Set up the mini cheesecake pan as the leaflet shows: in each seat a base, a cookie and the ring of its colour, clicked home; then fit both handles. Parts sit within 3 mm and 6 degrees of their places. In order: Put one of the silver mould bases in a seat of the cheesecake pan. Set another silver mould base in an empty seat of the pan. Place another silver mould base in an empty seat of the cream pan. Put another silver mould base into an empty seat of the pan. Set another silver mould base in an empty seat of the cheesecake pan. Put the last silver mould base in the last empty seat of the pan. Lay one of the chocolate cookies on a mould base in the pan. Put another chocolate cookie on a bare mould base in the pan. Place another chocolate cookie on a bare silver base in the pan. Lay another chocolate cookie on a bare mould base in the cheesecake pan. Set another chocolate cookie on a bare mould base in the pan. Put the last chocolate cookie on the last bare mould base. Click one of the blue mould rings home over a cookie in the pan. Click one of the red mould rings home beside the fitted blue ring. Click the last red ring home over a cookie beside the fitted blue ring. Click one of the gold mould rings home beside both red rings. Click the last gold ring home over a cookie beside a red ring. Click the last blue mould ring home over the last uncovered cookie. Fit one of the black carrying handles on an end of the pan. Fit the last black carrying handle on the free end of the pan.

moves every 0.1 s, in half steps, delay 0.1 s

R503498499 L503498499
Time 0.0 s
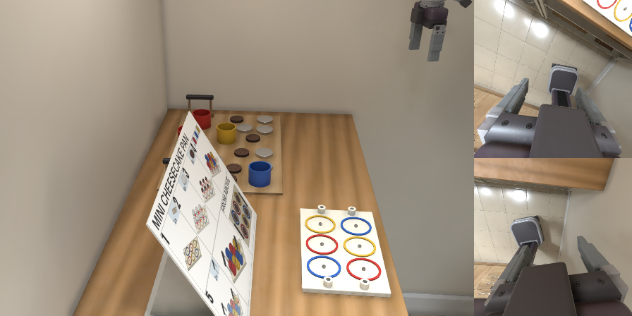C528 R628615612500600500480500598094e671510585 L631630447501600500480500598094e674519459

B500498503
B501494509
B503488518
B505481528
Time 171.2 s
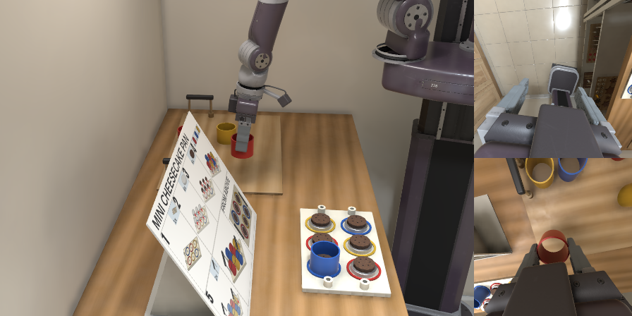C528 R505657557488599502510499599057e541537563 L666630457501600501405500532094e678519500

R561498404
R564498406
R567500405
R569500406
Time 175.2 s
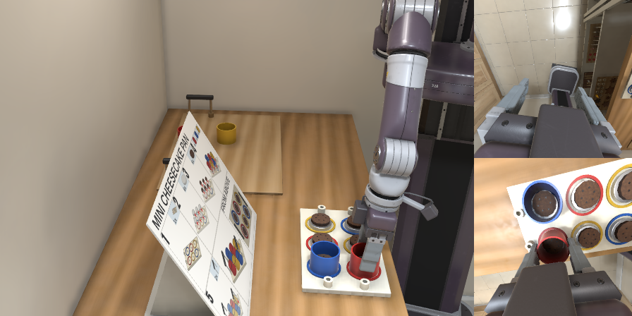C528 R564675467488599501510500599057e583563508 L666630457500600501405500532094e678519500

hold
hold
R501508503
R501516503
R501522503
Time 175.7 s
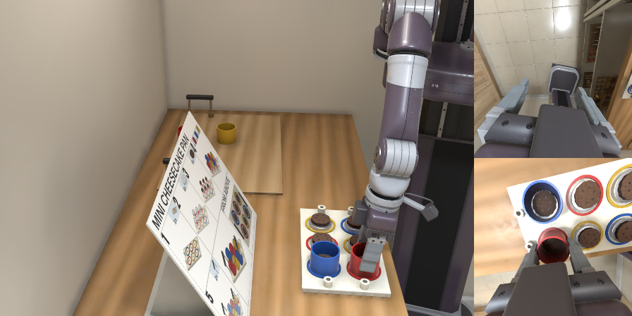C528 R564675467487599501510500599057e583563508 L666630457500600501405500532094e678519500

R499526504
R499524504
R499518504
R499508504
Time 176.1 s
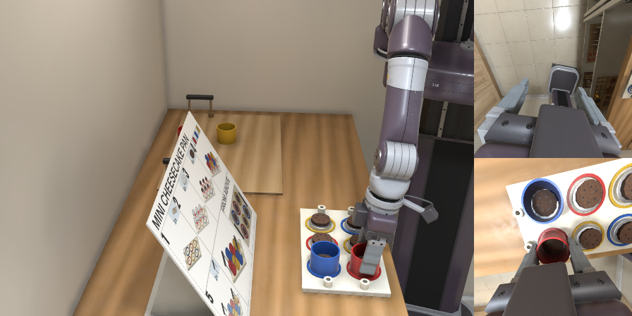C528 R564676466487599501510500600057e583565507 L667630457500600501405500532094e678519500

R499500504
R499496504
R499494504
hold
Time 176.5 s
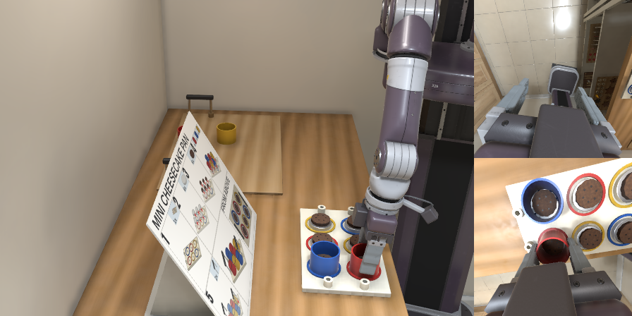C528 R564676466487599501510500599057e583564508 L666630457500600501405500532094e678519500

hold
hold
R499496504501500498511
R499498504
hold
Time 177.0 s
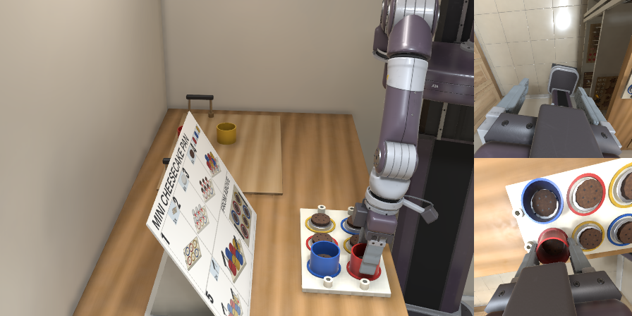C528 R564676466488599501510500600057e583564508 L667630457500600501405500532094e678518500

hold
R500500500
hold
hold
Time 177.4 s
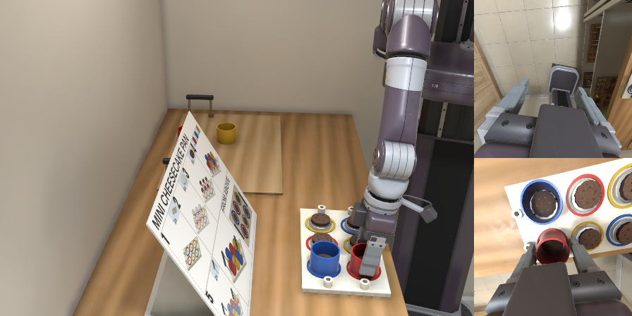C528 R564676467488599501510500599068e583564507 L666630457500600501405500532094e678519500

hold
hold
R501498503
R499498504
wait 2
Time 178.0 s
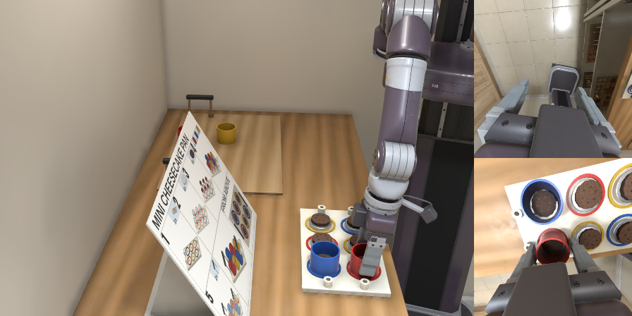C528 R564676467488599501510500599068e583564508 L666630457500600501405500532094e678519500

hold
R501490503
R501478503
R501458503500504500500
R499438504500506500500
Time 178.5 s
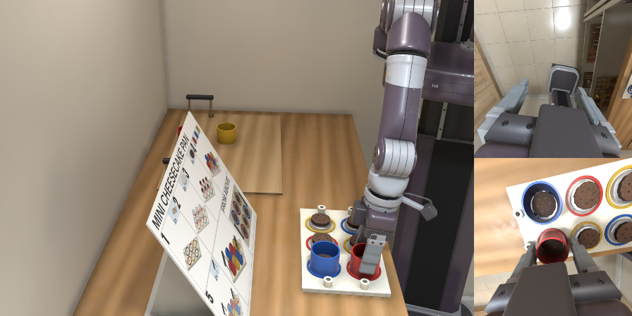C528 R564674467488599501510500600068e583562508 L666630457500600501405500532094e678519500

R489418517500508500500
R478410533500512500500
R462428559500514500500
R446458582502512501500
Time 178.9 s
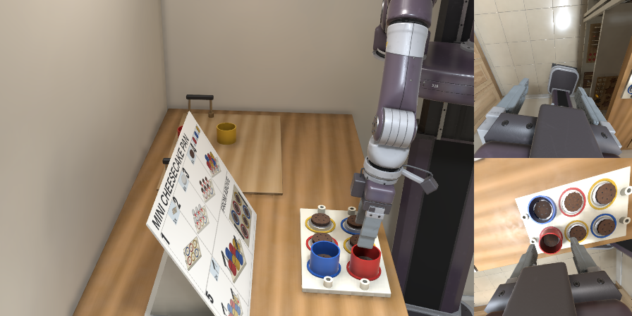C528 R562659470488599501516501599068e582549513 L666630457500600501405500532094e678519500

R436486594503512499500
R434500598503512499500
R434504598500512500500
R435504599500512500500
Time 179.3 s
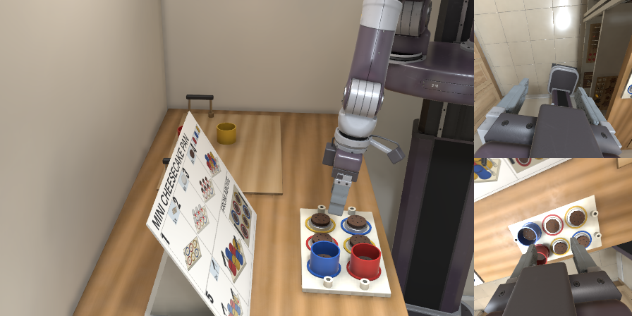C528 R549654488489599503524500597068e574540522 L666630457500600501405500532094e678519500

R435506599502514501500
R435506599502514501500
R435506599502512501500
R434504598502512501500
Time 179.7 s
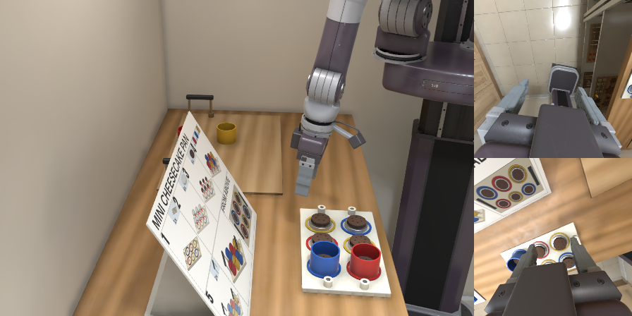C528 R536655508489599503533501594068e564538533 L666630457500600501405500532094e678519500

R435504596502512501500
R436506597502512501500e445502550 Le498504499
R435506596502512501500
R435506596502512501500
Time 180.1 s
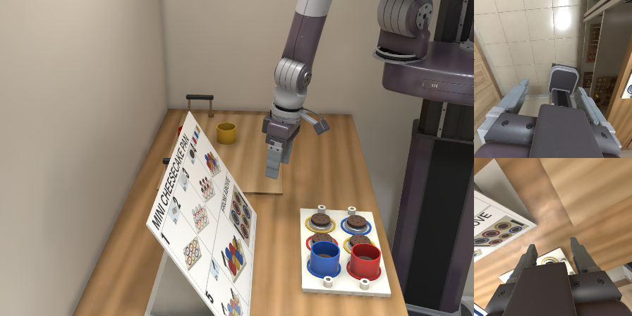C528 R522657529490599504541500591068e553537544 L666630457500600501405500532094e678519500

R435504596502514501500
R435504596502514501500
R434504598501512503500
R434504598502512504500
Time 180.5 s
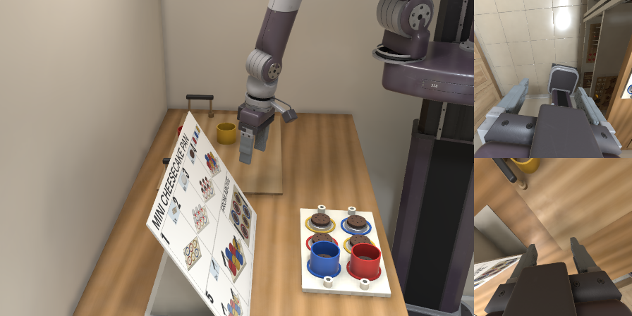C528 R508658549491599505550500587068e543539557 L666630457500600501405500532094e678519500

R434504598503512502500
R434504598502512501500
R435504599502512501500
R434504598502512501500
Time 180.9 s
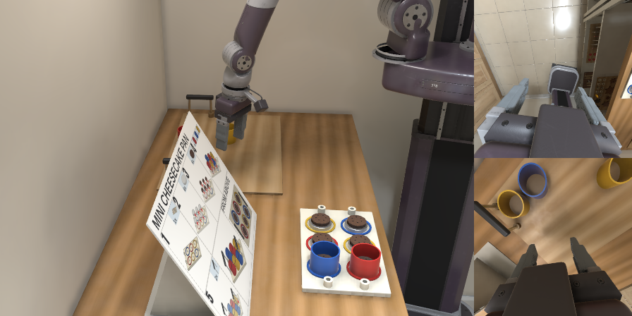C528 R494660569491599506557500582068e535543570 L666630457500600501405500532094e678519500

R434504598502512501500
R434506598501512503500
R436506597501514503500
R436506597502512501500
